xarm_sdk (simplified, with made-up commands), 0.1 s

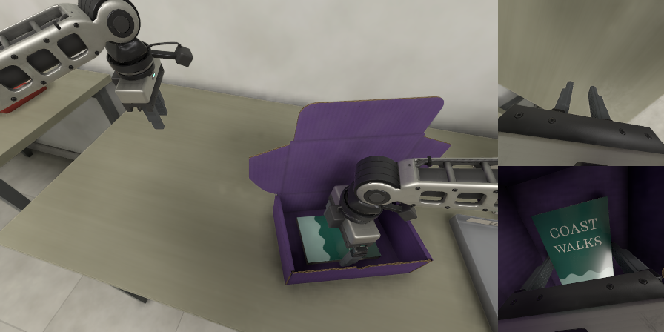R 333 -198 18, 0 0 -100, -100 -9 0, 104. L 523 195 201, 17 0 -99, -99 0 -17, 30. Base. Head 0 50. Camera 117 0 516, 65 0 -76, 0 -100 0
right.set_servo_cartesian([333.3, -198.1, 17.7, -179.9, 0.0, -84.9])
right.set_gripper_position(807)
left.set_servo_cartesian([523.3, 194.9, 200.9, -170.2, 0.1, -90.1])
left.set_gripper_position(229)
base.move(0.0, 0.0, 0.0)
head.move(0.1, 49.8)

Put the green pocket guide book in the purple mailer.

right.set_servo_cartesian([332.3, -198.1, 17.7, -179.8, 0.1, -84.9])
right.set_gripper_position(850)
left.set_servo_cartesian([523.3, 194.8, 201.0, -170.2, 0.1, -90.1])
base.move(0.0, -0.1, 0.0)
